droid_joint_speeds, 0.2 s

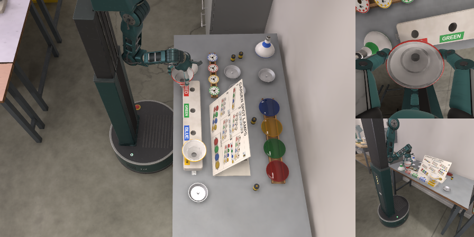R joints 22 -17 141 41 -107 123, 279 -8 174, 0 0 -100, -60 -80 0, 110, tips 0 -65 153, 54 31 153, -54 31 153. Torso joints 792. Base. Camera 349 -1113 1741, -5 47 -88, 100 5 -3

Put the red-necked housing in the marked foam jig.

[0.01, -0.01, 0.00, 0.01, 0.00, -0.02, 0.35, 0.000, 0.000, 0.000, 0.005, -0.003, 0.000, 0.000, 0.000, 0.000, 0.000, 0.000, 0.000, 0.00]
